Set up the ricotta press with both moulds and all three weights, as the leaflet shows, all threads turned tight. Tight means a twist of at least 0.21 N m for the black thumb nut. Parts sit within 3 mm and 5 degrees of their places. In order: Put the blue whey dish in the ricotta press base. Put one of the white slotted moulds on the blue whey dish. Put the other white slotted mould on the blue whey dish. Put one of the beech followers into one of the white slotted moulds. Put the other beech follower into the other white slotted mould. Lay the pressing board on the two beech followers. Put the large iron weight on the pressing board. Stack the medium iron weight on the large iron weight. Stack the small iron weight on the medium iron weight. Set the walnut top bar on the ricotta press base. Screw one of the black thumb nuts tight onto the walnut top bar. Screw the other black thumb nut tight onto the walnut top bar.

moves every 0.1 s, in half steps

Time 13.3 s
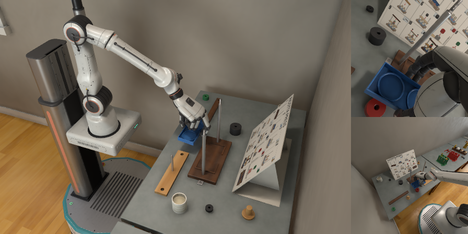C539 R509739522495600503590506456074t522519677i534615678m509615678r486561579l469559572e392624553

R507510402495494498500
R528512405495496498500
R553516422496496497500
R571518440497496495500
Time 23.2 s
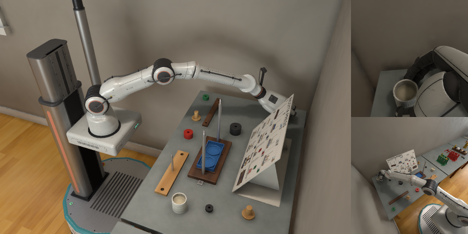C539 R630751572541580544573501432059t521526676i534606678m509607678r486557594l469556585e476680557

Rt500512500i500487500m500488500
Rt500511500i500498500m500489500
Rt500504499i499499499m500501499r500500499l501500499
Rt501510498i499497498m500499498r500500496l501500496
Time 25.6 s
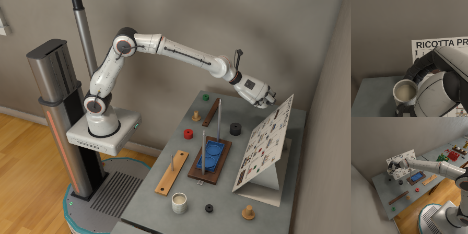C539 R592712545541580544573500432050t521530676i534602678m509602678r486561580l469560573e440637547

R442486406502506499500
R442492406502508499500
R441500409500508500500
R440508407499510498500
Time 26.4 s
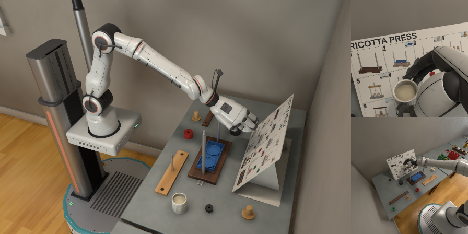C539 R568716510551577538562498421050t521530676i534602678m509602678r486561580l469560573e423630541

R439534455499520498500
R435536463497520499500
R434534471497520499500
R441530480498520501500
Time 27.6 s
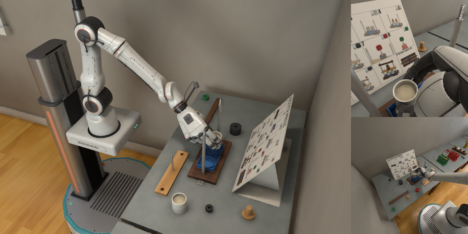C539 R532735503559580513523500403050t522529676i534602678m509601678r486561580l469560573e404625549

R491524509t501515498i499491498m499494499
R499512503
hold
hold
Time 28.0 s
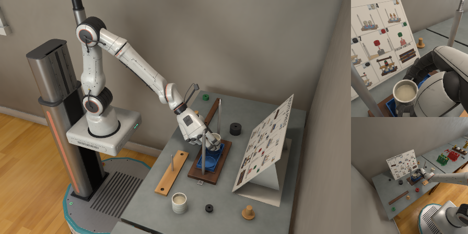C539 R531739504558581513521501402051t522529677i534601678m508601678r486561580l469560573e406625549

hold
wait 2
R501498502
hold
hold
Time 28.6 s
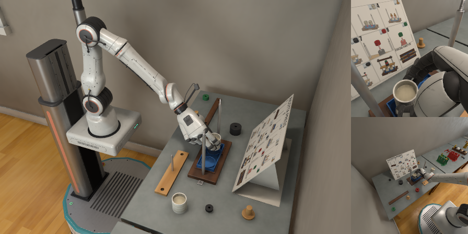C539 R532738504558581513521501402051t522529677i534601678m508601678r486561580l469560573e406625549

hold
R497508499
R497518499498500501500
R497524499
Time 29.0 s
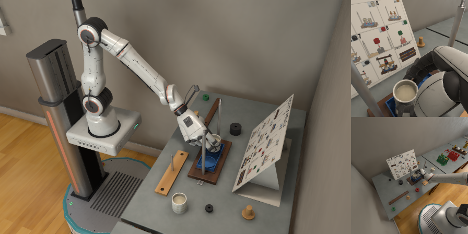C539 R532741504557581512521500402051t522529677i534601678m508601678r486561580l469560573e408625548

R498522501t500516497
R498516501
R498512501
R497508499
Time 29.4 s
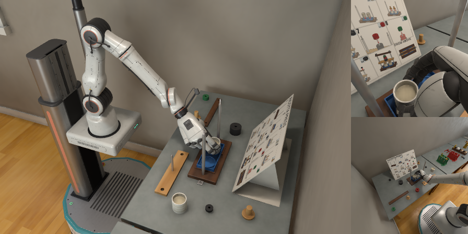C539 R532745504557581513521500402050t521529677i534601678m508601678r486561580l469560573e411626547

hold
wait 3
Rt502512498i499494499m500496499
Rt501504500i500498500m500498500
Rt500499500i500501500m500501500
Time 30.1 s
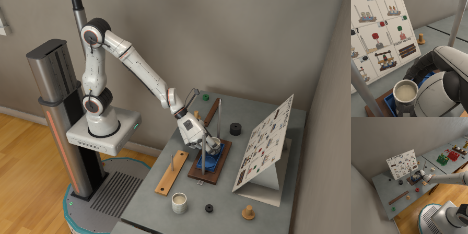C539 R532745504557581513521500402051t521529677i534602678m509602678r486561580l469560573e411626547

Rt499499500i500501500m500501500
Rt499498500i500502500m500502500
Rt500498500i500502500m500503500
Rt500497500i500503500m500503500
Rt500499500m500503500r500499502l500499502
Rr500496505l501497504
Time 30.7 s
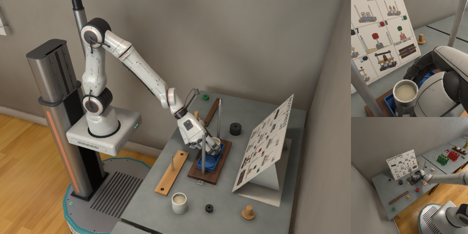C539 R531745504557581512521500402059t521525677i534606678m509606679r486561580l469559573e411626547

Rt500501500r500497509l501497508
Rr500499505l501499505
Rr500500503l500499503
Rr500500503l500500502
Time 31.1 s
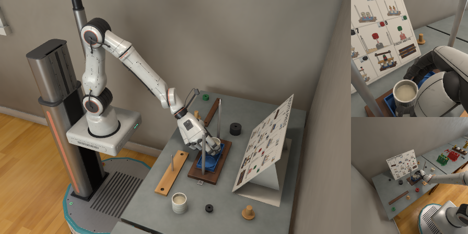C539 R531745504557581512521500402059t521526677i534606678m509607679r486558588l469556580e411626547

hold
Rr500500503l501500502
R498496501t501498500i500502500m500502500r500500503l501500502
R495486498t501494500i500507500m500506500r500500503l501500502
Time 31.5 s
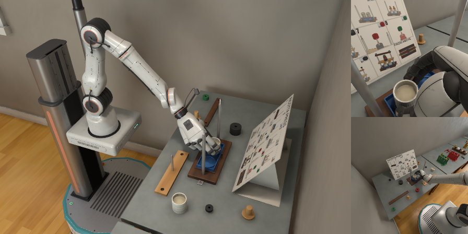C539 R531745504557581512521500402061t521525677i534608678m509608679r486558592l470556583e411626547

R489472496l500500502
R482454496498498501500t500496500l500499502
R472444494496498504500
R455446487488496511500
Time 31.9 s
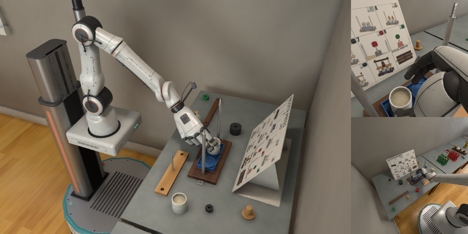C539 R527735503556582511522497403071t521520677i534613678m509613679r486558593l469555585e402624550

R442454478480492514500
R437466473476488519500
R438478471475488522500
R441484467474488524500
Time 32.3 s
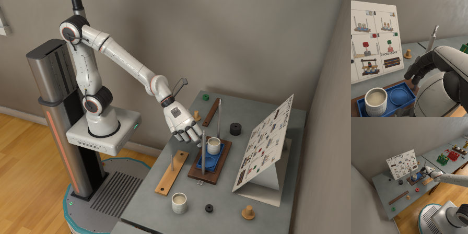C539 R514729497545589501530485406071t521520677i534613678m509613679r486558594l469555585e388624554

R444486463475488526500
R449484461475490526500
R454486458477490525500
R464486451478488527500
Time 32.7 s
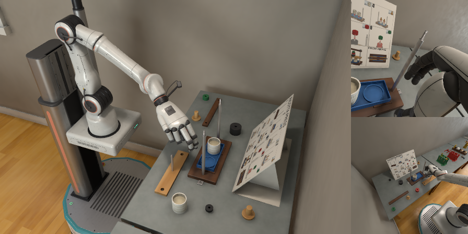C539 R501726487526595485544474414071t521520677i534613678m509613679r486558594l469555585e382625557

R472486445478486527500
R483490439480486528500
R492492435480486528500
R500498433483486529500
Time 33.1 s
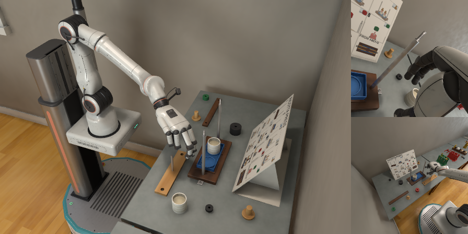C539 R497724472508596473559473424071t521520677i534613678m509613679r486558594l469555585e386624556

R502502432483486529500
R502510432486484530500
R502516432486484530500
R502522432488486530500
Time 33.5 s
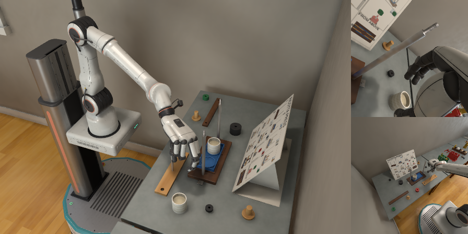C539 R497727457490592463572481434071t521520677i534613678m509613679r486558594l469555585e397624550

R499526431488486530500
R498530429488484530500
R497534432490486530500
R498538438492488524500
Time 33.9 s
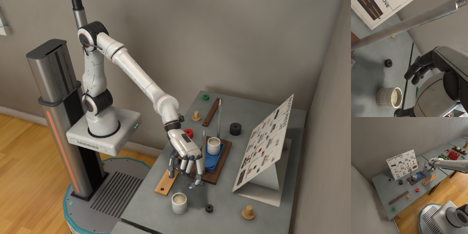C539 R496734441473585456582496442071t521520677i534613678m509613679r486558594l469555585e410626540

R497540450494490519500
R495530473494494510500
R496520488
R497508499
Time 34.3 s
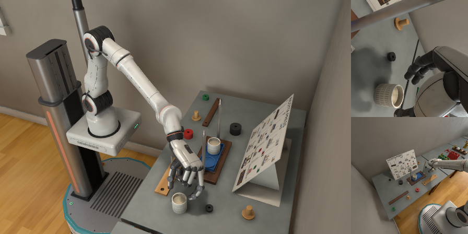C539 R495740435469582452584500445071t521520677i534613678m509613679r486558594l469555585e416629534

hold
R499498503
hold
hold
hold
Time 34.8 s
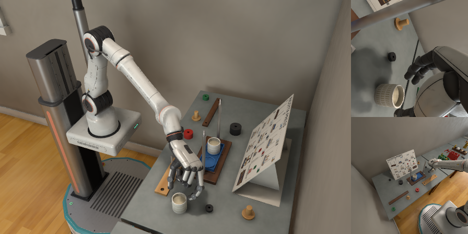C539 R495740435470582452584499446071t521520677i534613678m509613679r486558594l469555585e416629534

R496514497
R494530492t500504500i500497500m500496500
R492538488502500499500i500498500m500498499l501500499
R493538490t500508499i499496499m500496498r500500498l501501498
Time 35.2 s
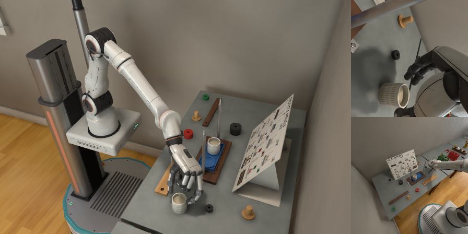C539 R494745434469582452584500446068t522522677i534612678m509611679r486558594l469555585e419630532

R492532493t500501500i500499500m500499500r500499500l501500500
R493524495t500504500i500497500m500497500r500500499l500500499
R496512497t500499500m500499500r500500501l500500501
Rt500499500i500499500
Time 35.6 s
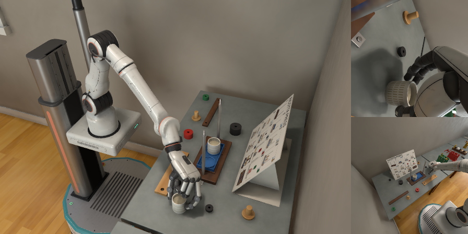C539 R493751432470583453584500445060t522526677i534609678m509608678r486557593l470555584e421631529

Rm500501500
Rt500502500i500497500m500498501
Rt500508500i500491500m500492501
Rt500512500i500488500m500488500
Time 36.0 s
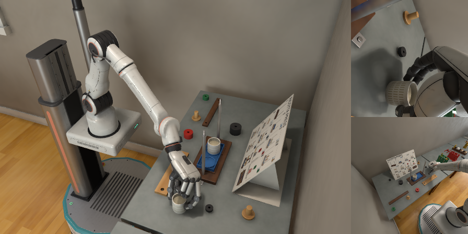C539 R493751432470583453584499446053t522529677i534603678m509603678r486557593l470556585e421631529

Rt500501500i500493500m500493500
Rt500505499i499499499m500500499r500500499l500500499
Rt501512498i499498499m500499498r500500496l500500496
Rt502518497i499496499m500497498l501501496
